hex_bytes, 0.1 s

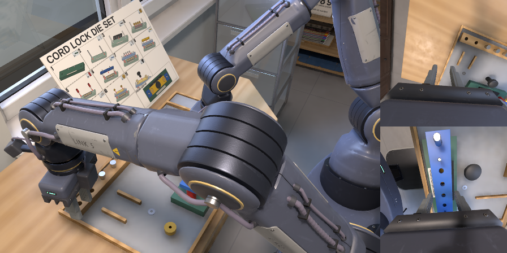R 58 644 630, 0 100 0, -88 0 48, 54. L -210 580 417, 0 100 0, 25 0 97, 32. Base. Camera 740, 0 67 74, 100 0 0

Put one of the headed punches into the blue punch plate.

8008207D1800800800BCD800800800800800800B5D800800800
